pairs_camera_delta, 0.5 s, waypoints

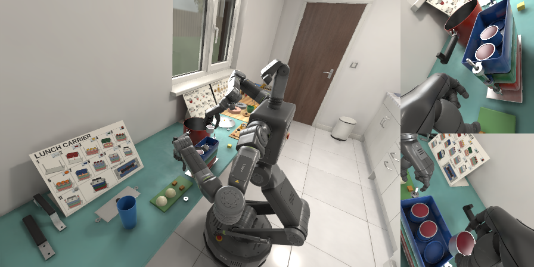R 60 -40 1074, -9 85 52, -100 -7 -5, 26, tips 15 18 124, 16 74 125, 6 45 62, -10 43 56, -22 41 51. L -87 164 961, -9 85 51, 12 52 -84, 31, tips 15 -15 124, 15 -79 126, 6 -43 74, -10 -40 66, -21 -39 60. Base. Camera 764, 9 -85 -51

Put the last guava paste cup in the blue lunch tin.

R: position x=+3 y=+44 z=+6 rotation rx=+0.0 ry=-0.8 rz=-0.4 grip=-15 thumb thumb_x=+1 thumb_y=+15 thumb_z=-2 index index_x=+1 index_y=-15 index_z=-3 middle middle_x=+0 middle_y=+0 middle_z=+0 ring ring_x=+0 ring_y=+0 ring_z=+0 little little_x=+1 little_y=-1 little_z=+1 | L: position x=+0 y=+0 z=+0 rotation rx=+0.0 ry=+0.0 rz=+0.1 grip=+1 thumb thumb_x=+0 thumb_y=+0 thumb_z=+0 index index_x=+0 index_y=+0 index_z=+0 middle middle_x=+0 middle_y=+0 middle_z=-1 ring ring_x=+0 ring_y=+0 ring_z=+0 little little_x=+0 little_y=+0 little_z=+0 | base forward=+0 left=+0 turn_left=+0.0
